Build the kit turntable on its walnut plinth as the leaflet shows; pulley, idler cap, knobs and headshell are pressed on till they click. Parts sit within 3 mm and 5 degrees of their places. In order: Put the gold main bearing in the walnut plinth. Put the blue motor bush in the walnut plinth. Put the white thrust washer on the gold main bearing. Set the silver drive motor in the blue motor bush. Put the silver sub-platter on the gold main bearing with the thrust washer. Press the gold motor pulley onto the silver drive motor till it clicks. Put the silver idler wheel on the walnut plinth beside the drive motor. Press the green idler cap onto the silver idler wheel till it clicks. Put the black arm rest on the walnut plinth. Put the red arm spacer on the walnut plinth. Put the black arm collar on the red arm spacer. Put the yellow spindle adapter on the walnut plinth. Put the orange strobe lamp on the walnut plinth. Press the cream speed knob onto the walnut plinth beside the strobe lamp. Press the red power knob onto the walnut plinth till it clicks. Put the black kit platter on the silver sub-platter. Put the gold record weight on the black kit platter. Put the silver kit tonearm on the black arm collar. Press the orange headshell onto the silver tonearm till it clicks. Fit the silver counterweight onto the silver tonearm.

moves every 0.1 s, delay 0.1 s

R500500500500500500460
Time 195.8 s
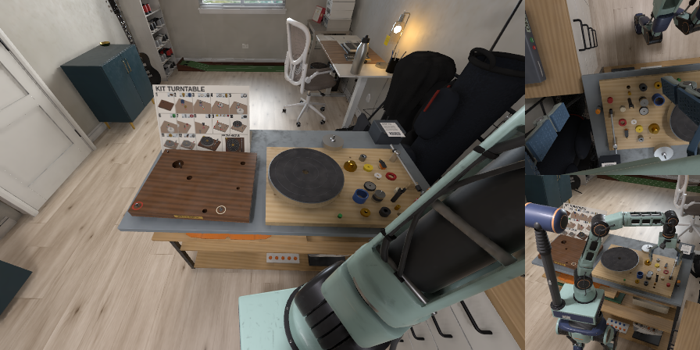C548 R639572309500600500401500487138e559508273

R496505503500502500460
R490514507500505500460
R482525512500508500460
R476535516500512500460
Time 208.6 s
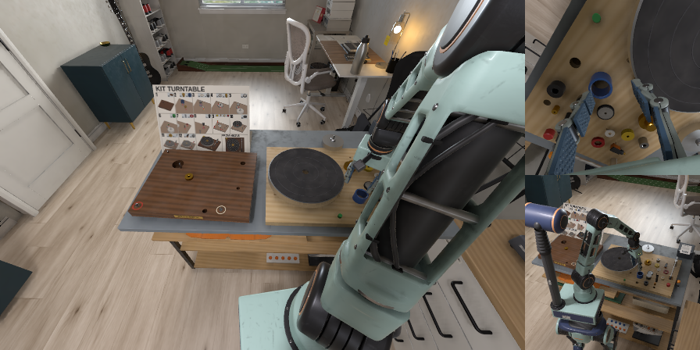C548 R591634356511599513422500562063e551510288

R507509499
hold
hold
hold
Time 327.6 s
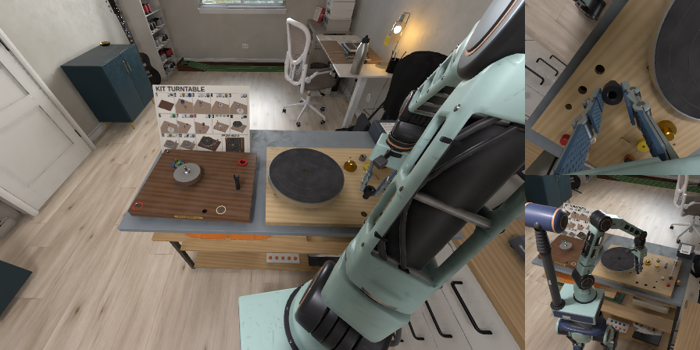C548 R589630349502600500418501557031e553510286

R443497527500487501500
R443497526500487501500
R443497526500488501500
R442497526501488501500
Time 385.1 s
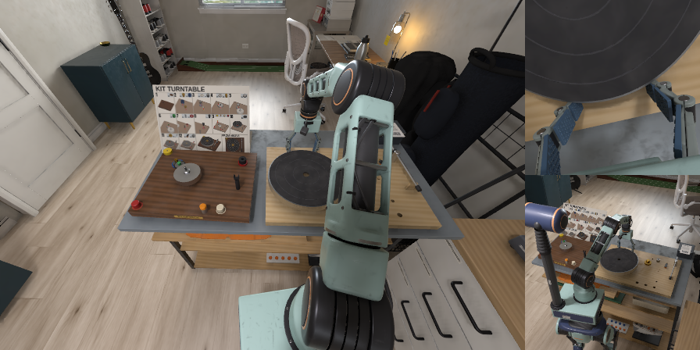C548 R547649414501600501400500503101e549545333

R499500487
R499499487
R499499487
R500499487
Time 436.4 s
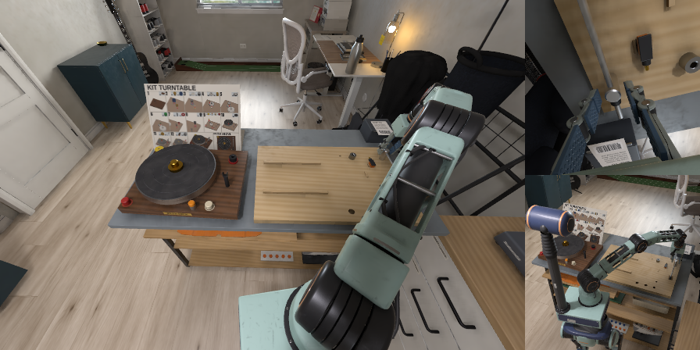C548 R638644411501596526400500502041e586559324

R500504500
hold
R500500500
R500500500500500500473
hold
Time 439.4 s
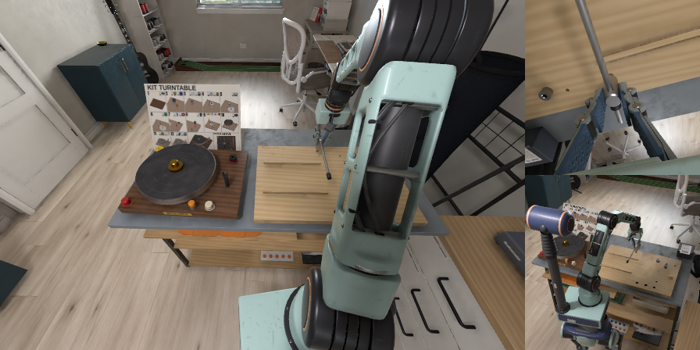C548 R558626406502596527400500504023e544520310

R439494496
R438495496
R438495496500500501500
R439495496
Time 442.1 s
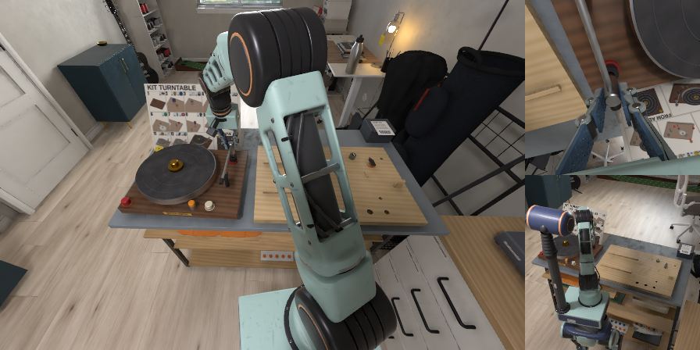C548 R472627400501597526400500506023e507524310

R500505500
R500505500
R500506500
R500506500
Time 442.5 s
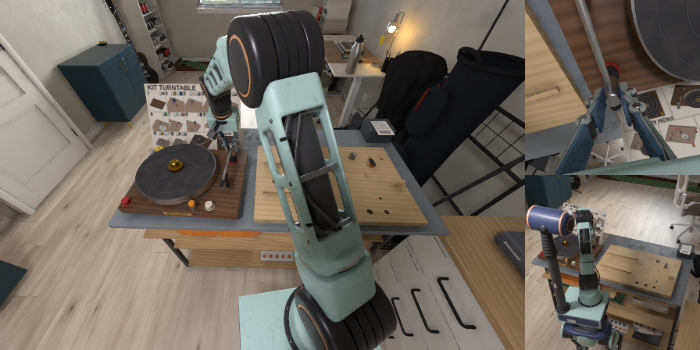C548 R472630400501597526400500506023e507525311

R500505500
R500505500
R500504500
hold
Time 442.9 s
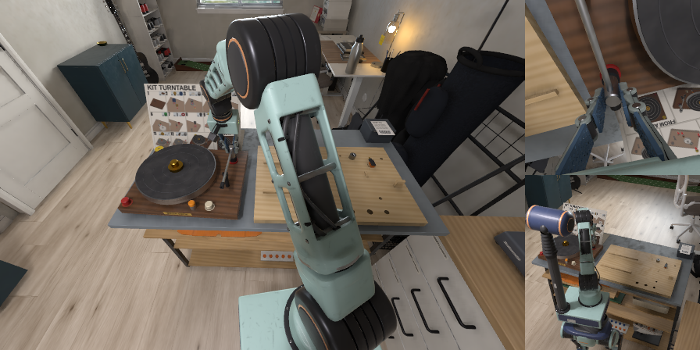C548 R472632400501597526400500506023e506526312

hold
R500502500500500500514
R500501500500500500509
hold
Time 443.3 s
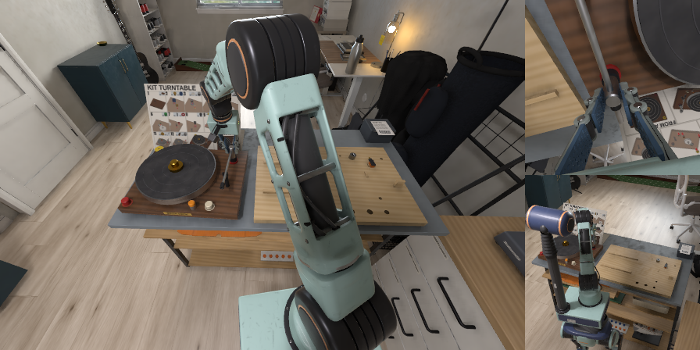C548 R472633400501597526400500506030e506526312

R500497499
R500489499
R500479500
R500473501
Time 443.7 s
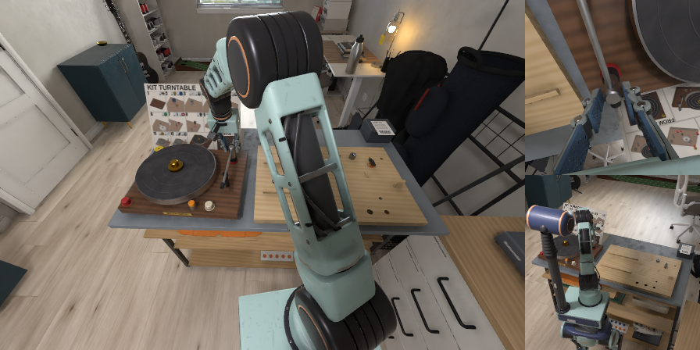C548 R472630400501597526400500506032e507525311

R502473500
R509479500500500500505
R519488500499500500500
R533496501498500500500
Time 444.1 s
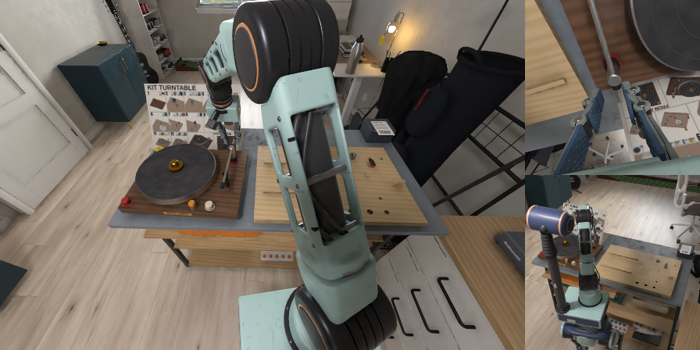C548 R475619400501597526400500506035e509522308

R546501500497500500497
R556504500497500500500
R561507500497500500500
R562508500497499500500
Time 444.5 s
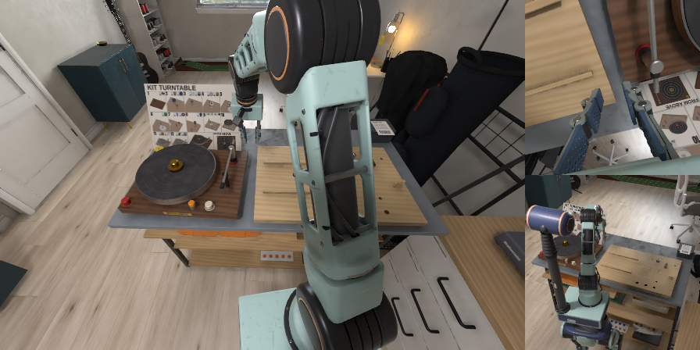C548 R495620400501598522400500506034e517519307

R561508500497499500500
R562508500497500499500
R562508500496500499500
R563507500496500500500
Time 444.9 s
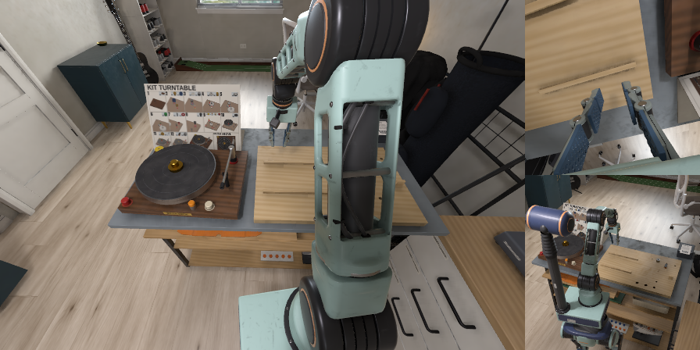C548 R522624400501598518400500505034e528518308

R563507501497500500500
R561508500497500500500
R561508500497500500500
R563508500497499500500
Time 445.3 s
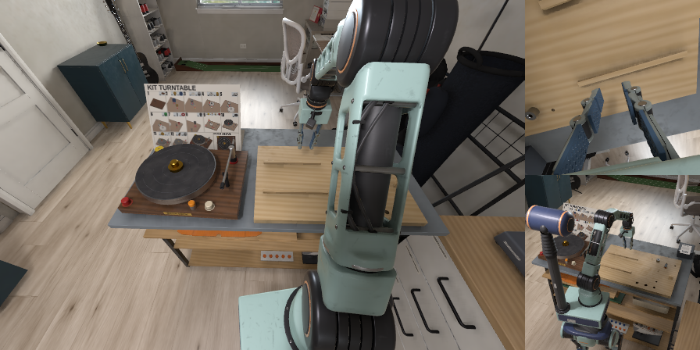C548 R549627400500599513400500505034e539521312

R562507501497499499500
R562508501497500499500
R561508501497500500500
R562508500497500500500
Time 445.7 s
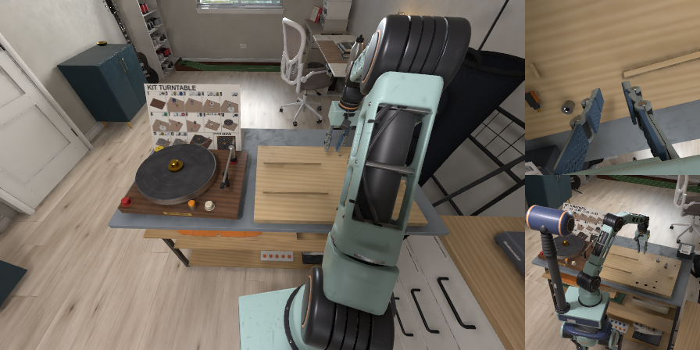C548 R577630401500600508400500504034e550527317

R563508500498500499500
R561508501498500499500
R560508501497500500500
R555511500497499500500
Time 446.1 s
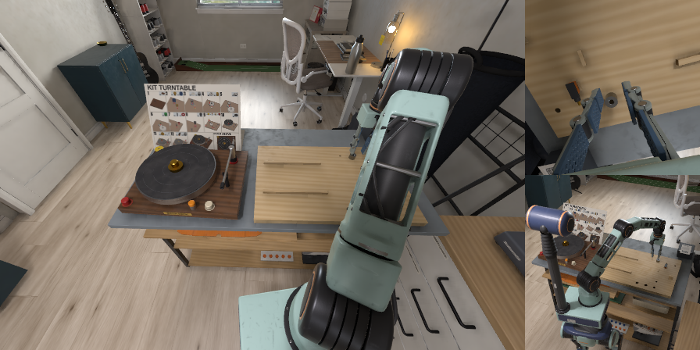C548 R604633401500600503400500503034e563537323

R547515500
R531516500499500499500
R517515500
R507510501
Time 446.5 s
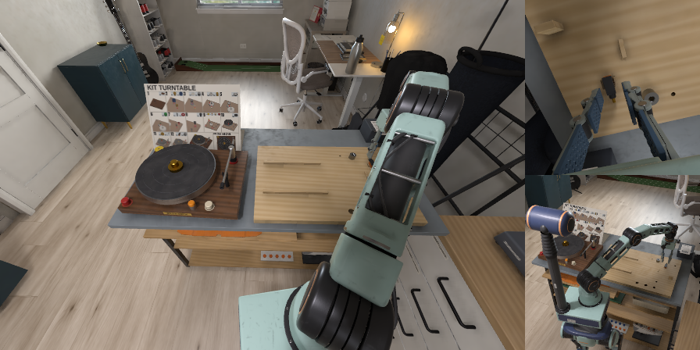C548 R621640401500600500400500503034e575552327

hold
hold
hold
R499507500
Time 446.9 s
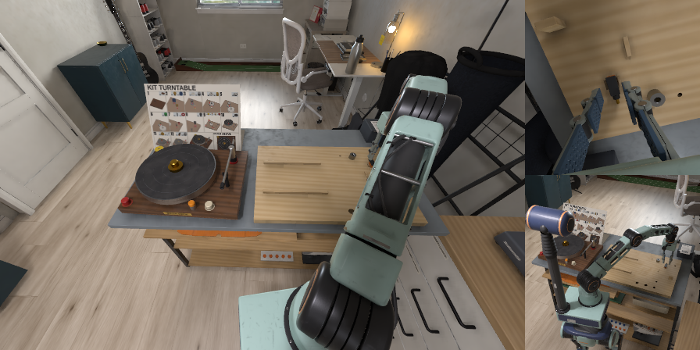C548 R622641401500600500400500503034e576554328

R500514500
R500516500
R500514501
R500511500
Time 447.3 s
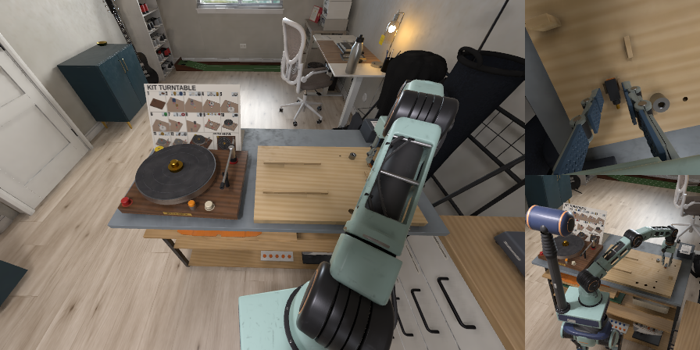C548 R622647401500600500400500503034e576556329

R500509500
R500505500
hold
R500500500
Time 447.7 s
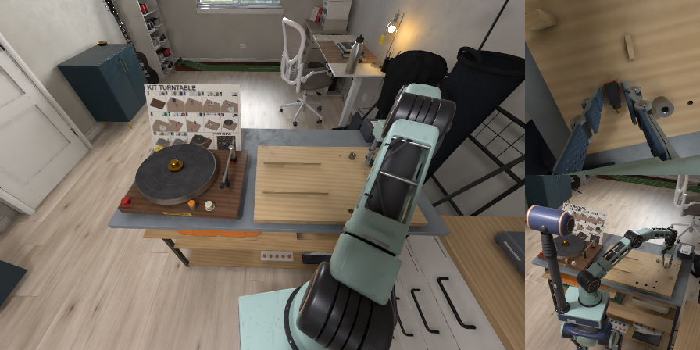C548 R622650401500600500400500503034e576557329

R500500500500500500475
hold
hold
hold
hold
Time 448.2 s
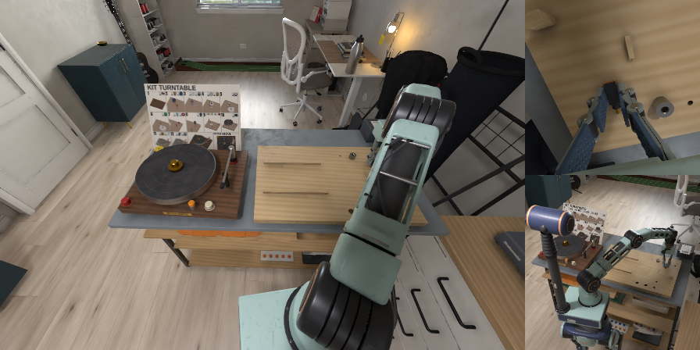C548 R622650401500600500400500503017e576557329

hold
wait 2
R500491500
R499482500
R493480498
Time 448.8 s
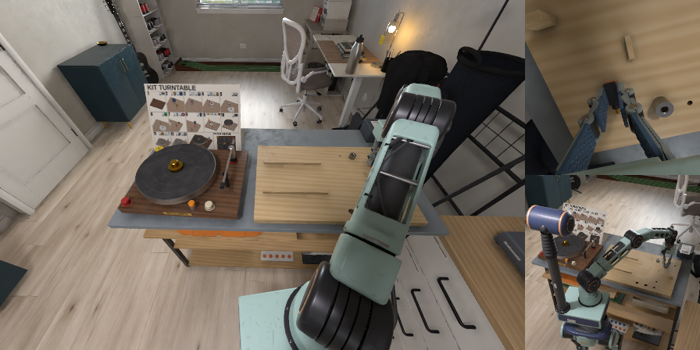C548 R622649401500600500400500503017e576557329

R485484494
R471487488
R459488484
R450489480
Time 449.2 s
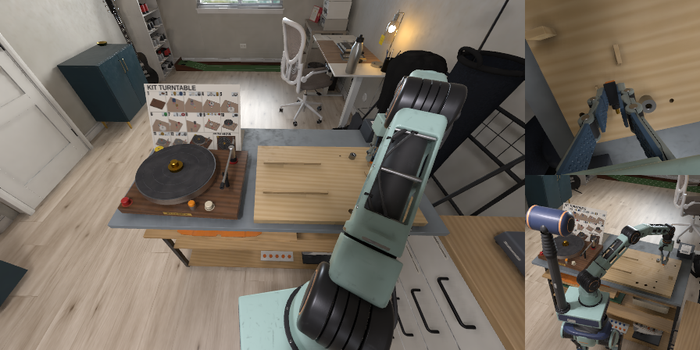C548 R615642398500600501400500503017e571546326

R445490478
R444491477499501501500
R444492477
R444492477
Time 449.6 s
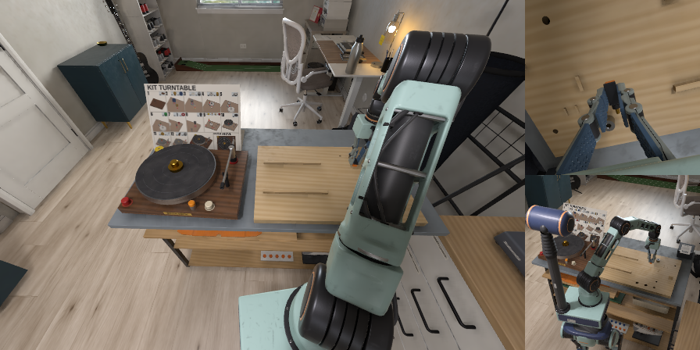C548 R592637389501600501400501503017e558529317

R443491477
R444491477
R443492477
R444492477499501500500
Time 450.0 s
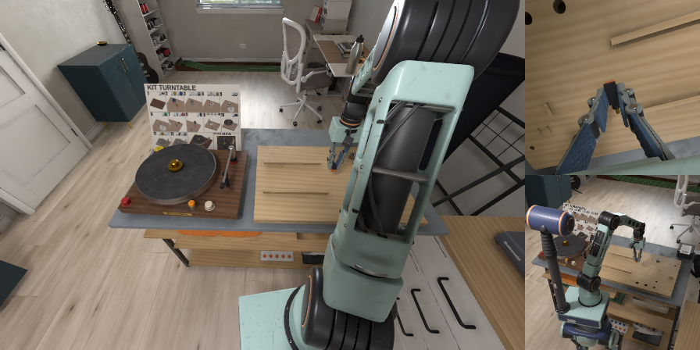C548 R568634379501600501400501504017e546518306

R444491478
R443491478
R443492477
R444492477
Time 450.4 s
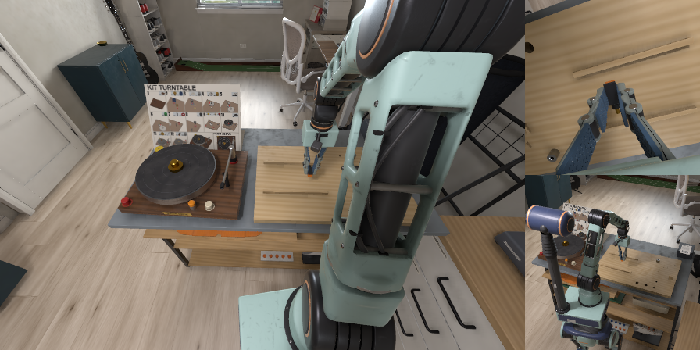C548 R543630369501600501400501505017e536511296

R444492478499501501500
R444492478
R443492478
R444491477
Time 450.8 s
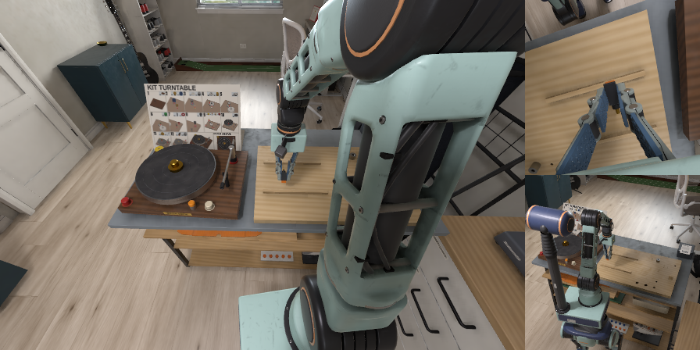C548 R518627359501600500400501506017e530508287

R444491477
R444492478
R443493478500501501500
R445496479
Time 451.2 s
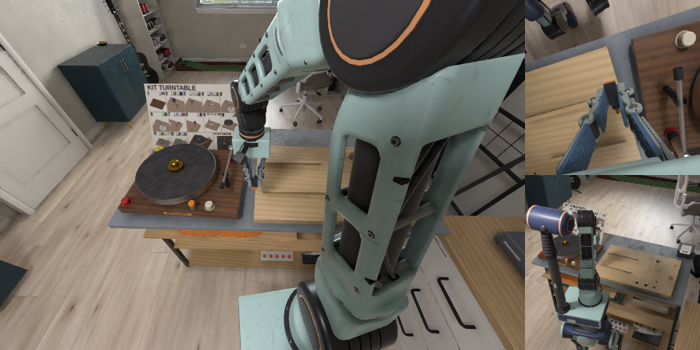C548 R494623349501600500400501506017e525507282

R450500480
R461509484
R473517489
R485521494
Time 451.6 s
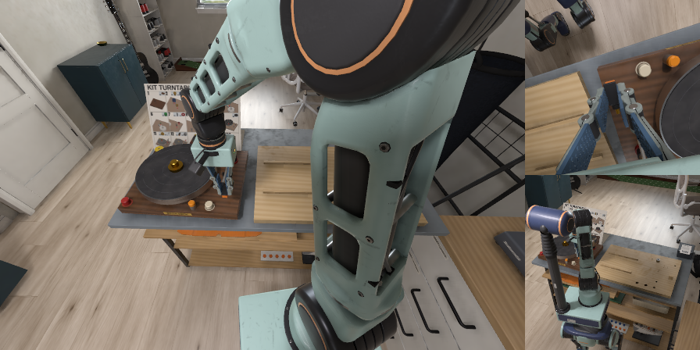C548 R473623340501600500400501507017e520508283

R493519498
R498511500
hold
hold
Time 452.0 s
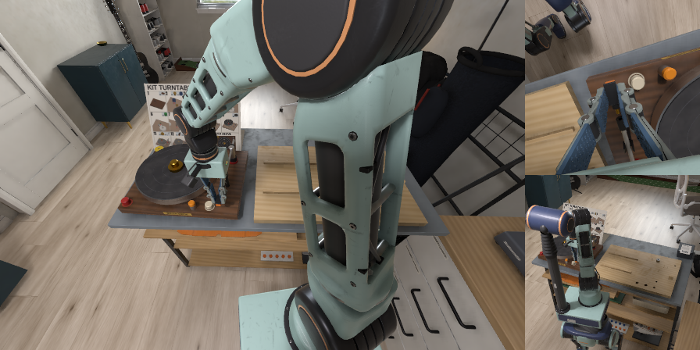C548 R468631339500600500400500507017e517509287

hold
R500499502
R500499504499500500500
R500499506
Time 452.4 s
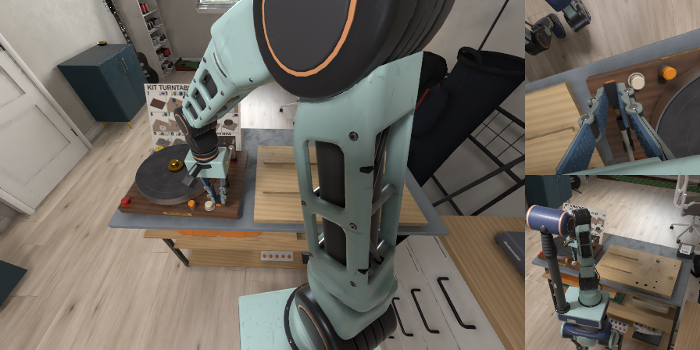C548 R468630339500600500400500507017e517509287

R501499506
R501500506
R500500506
R500500506
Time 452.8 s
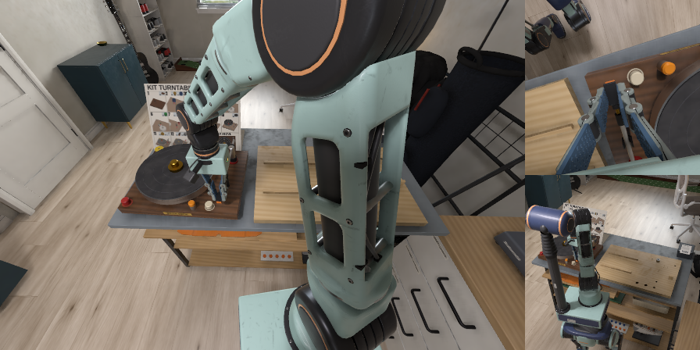C548 R469630342500600499400500507017e517510289

R501500506
R501500506
hold
R500500502
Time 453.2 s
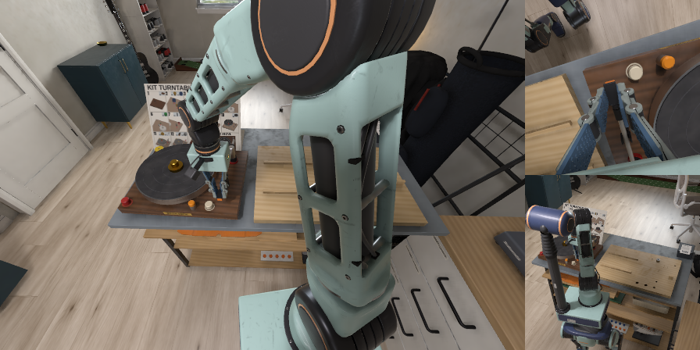C548 R469630344500600499400500507017e516511290

hold
hold
R500500501500500500514
R500500500500500500509
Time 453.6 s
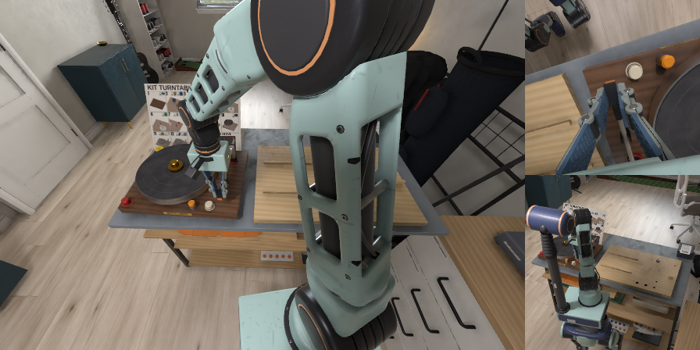C548 R469630344500600500400500506017e516511290

hold
R500498499
R500489500
R500480500
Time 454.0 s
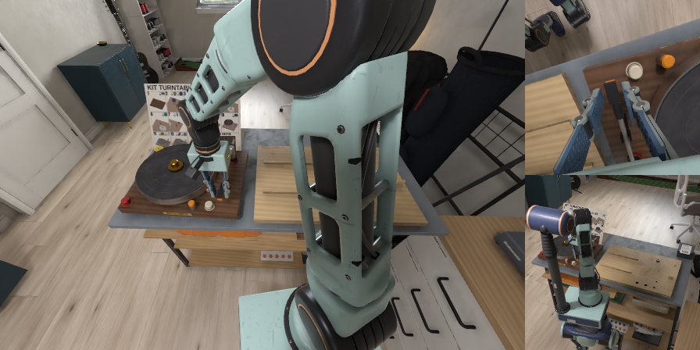C548 R469629344500600500400500506031e517510289

R502479501500499500500
R507483504499498499517
R519490510497495497500
R532496517495491496500
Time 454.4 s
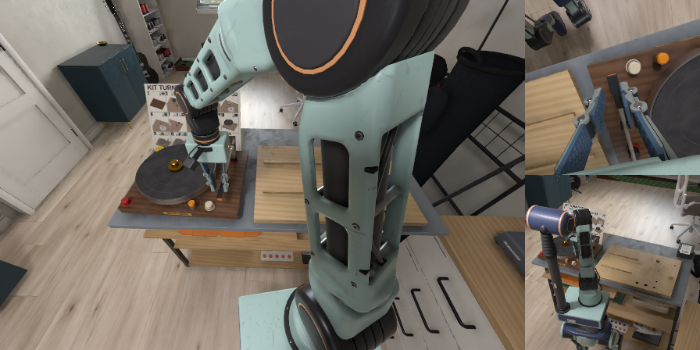C548 R471621346501600499400501504031e519509287

R544502522493487495500
R553505527492484494500e509509526
R556507529492483493500
R557507529492483493500
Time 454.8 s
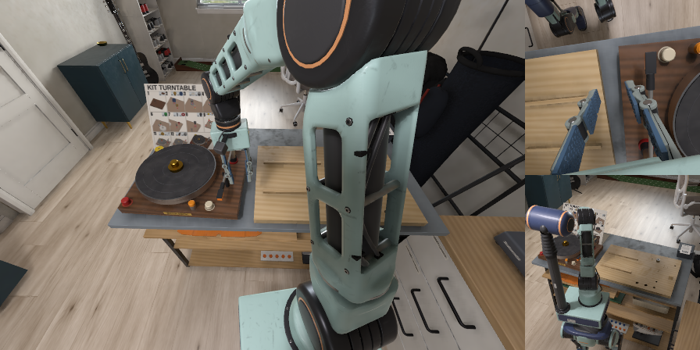C548 R488621354509599491401507486044e522511294

R556507529492483493500
R557508529492483493500
R557508529492483493500
R557507529492483493500
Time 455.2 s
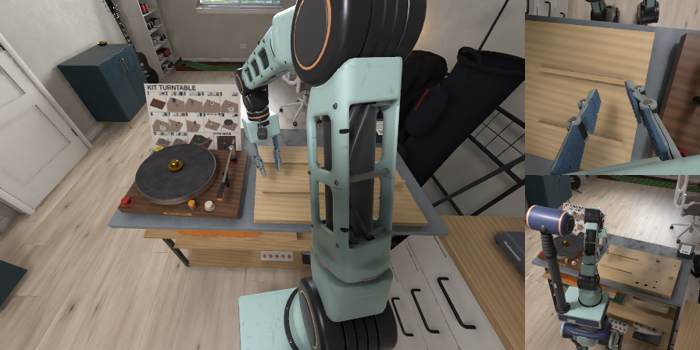C548 R513625367521596482409513460044e525517306

R557507530493483493500
R556507530493483493500
R557507529493482492500
R557507530493482492500
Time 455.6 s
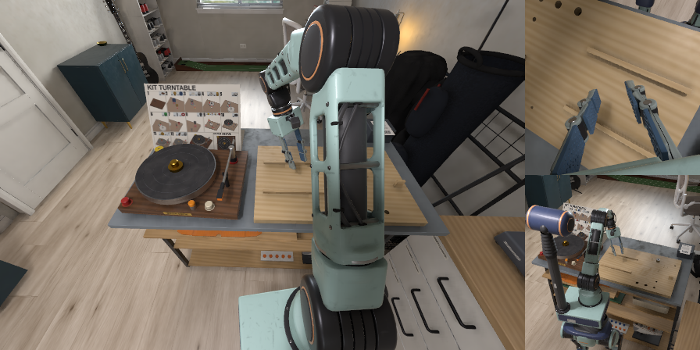C548 R538627380536591478424514437044e529526318

R556507530493483493500
R557507530493483493500
R557507530492482493500
R556507531492482493500
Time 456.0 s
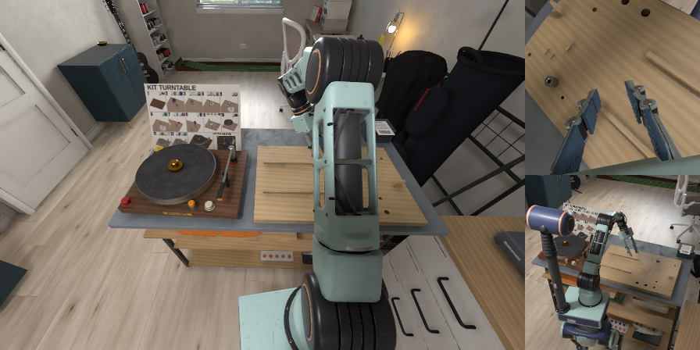C548 R563631392550584478444512418044e534536328

R556508531493482493500
R555508530494482493500
R551510528494484493500
R543513524495486494500
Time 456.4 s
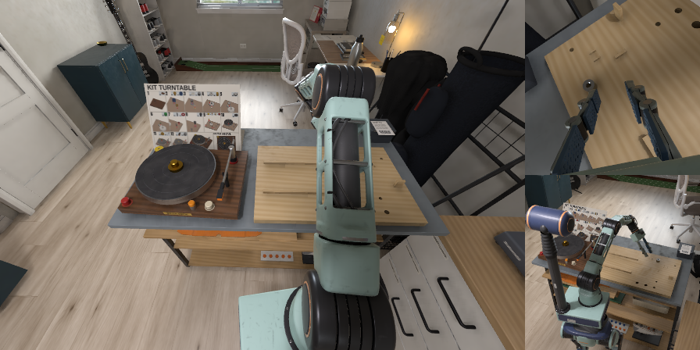C548 R588634405563576483468505406044e540548336

R528516517497490496500
R515515510499494498500
R505509506
R501503502
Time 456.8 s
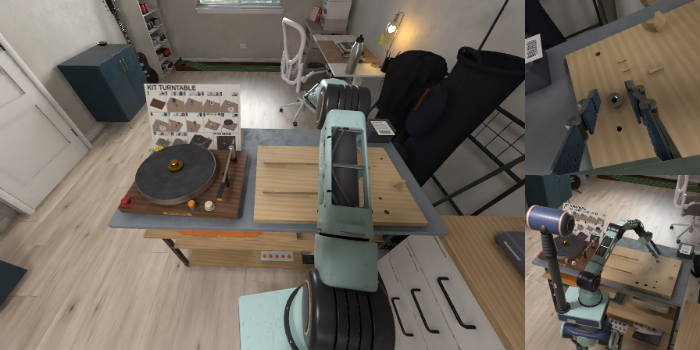C548 R601640413569571487482500402044e544558341

hold
hold
hold
hold
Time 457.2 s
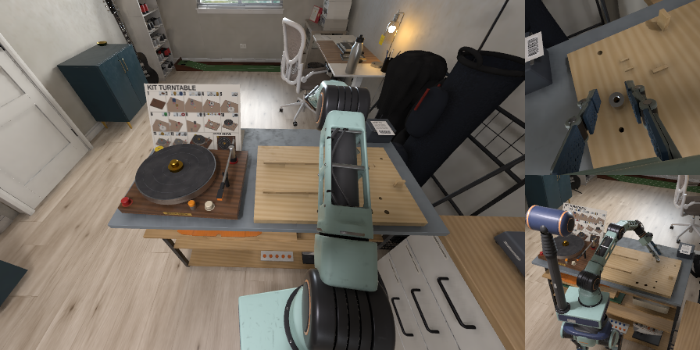C548 R602641413570571488482501402044e544558341

R499508500
R500516500
R500519500
R500517500
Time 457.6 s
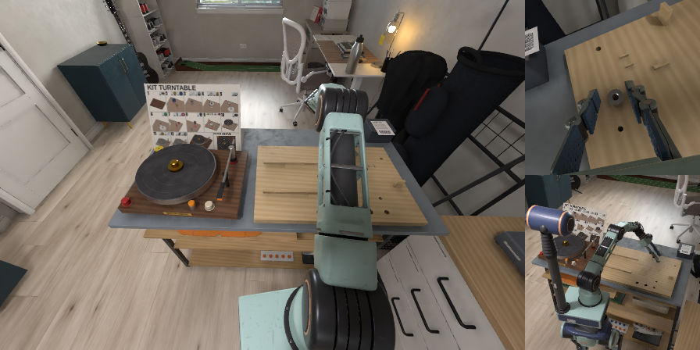C548 R602645413570571488482501402044e544559342

R499513500e503506502
R500510500
R501506499
R500503500
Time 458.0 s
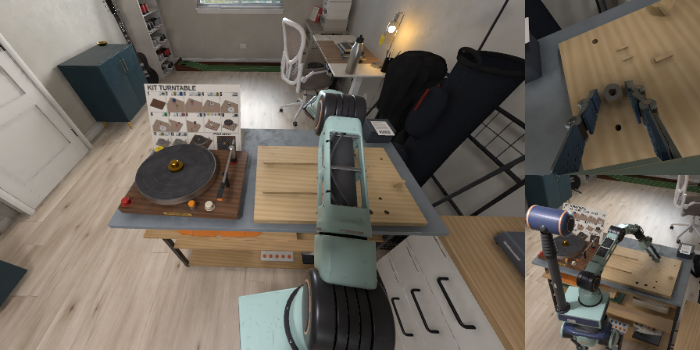C548 R602651413570571488482501402044e545563343

hold
R499500500500500500473
R500500500
hold
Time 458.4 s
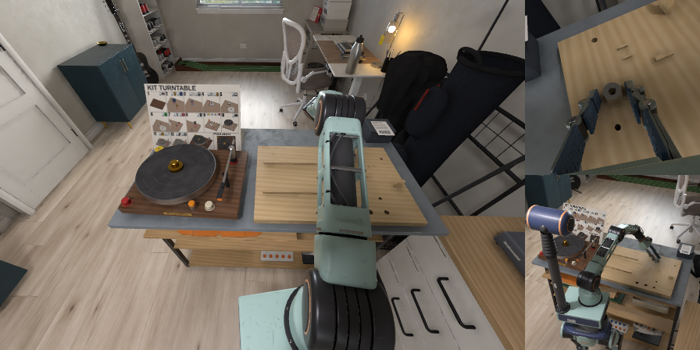C548 R601651413570571488482501402039e545563343

hold
hold
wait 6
R500501499
hold
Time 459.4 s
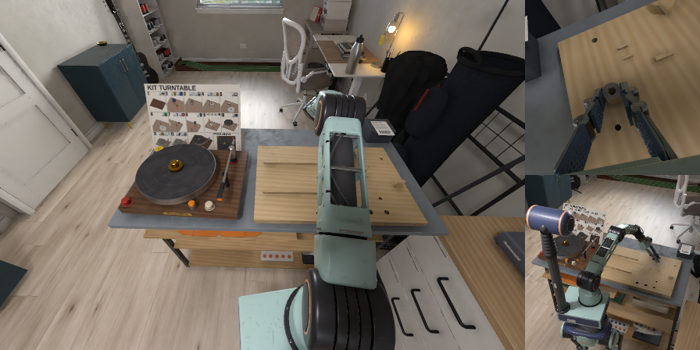C548 R602651413570571488482501402027e545563343

hold
R500501500
R500499500
R500491500
R499482500
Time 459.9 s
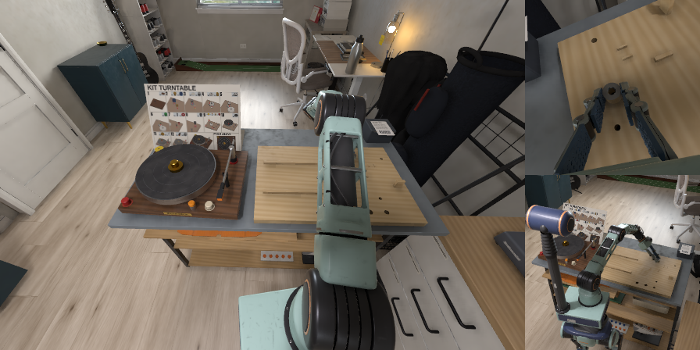C548 R601651413570571488482501402027e545563343

R493480500503502502500
R483484500505505504500
R470486500509508507500
R457487501512511510500
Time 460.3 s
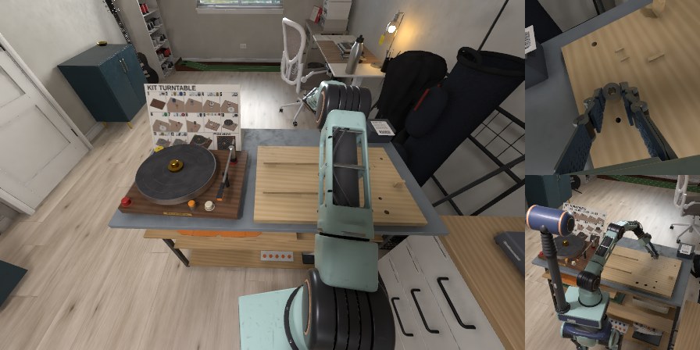C548 R596643413566574489477506403027e544557341

R449488501514513512500
R446490501515513513500
R445491501516514513500
R445490501516514513500
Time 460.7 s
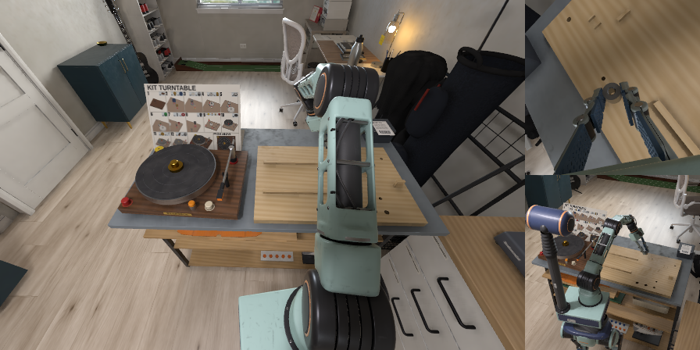C548 R574638413550586496458521412027e541546335

R445490502516514513500
R445491502516514513500
R444491501516514514500
R445490501516514514500e494478480
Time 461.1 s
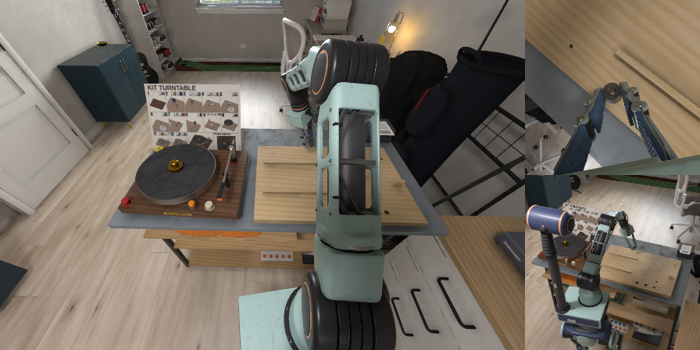C548 R550634414533594510435531430027e536536328

R445489502516514513500
R445490502516514513500
R445490502516513513500
R446490501516513513500
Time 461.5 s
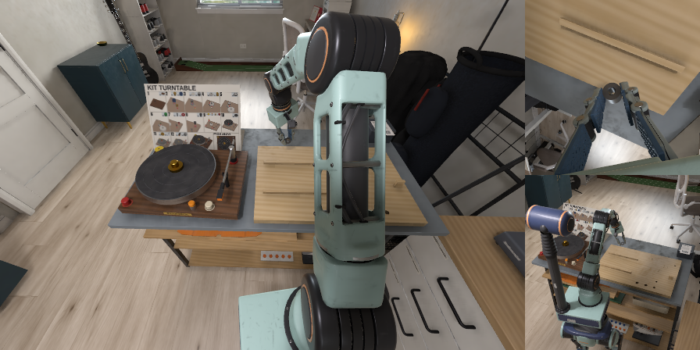C548 R526630415519594528417530453027e532527319

R446489501516514513500
R444489502517514513500
R445490502517514513500
R446491501516513513500
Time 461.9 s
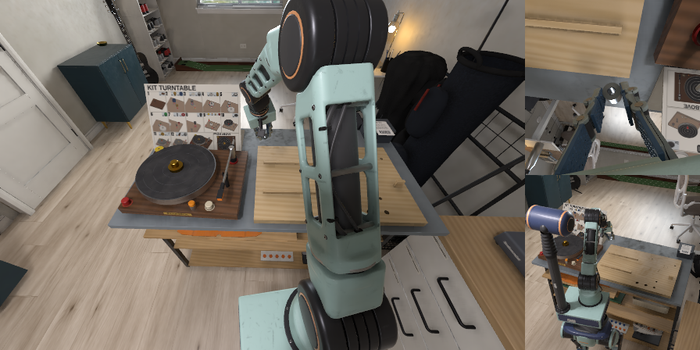C548 R502626416509587548405521479027e522521311

R448493501516513513500
R451498501515513512500
R459507501512511510500
R470514502509508507500
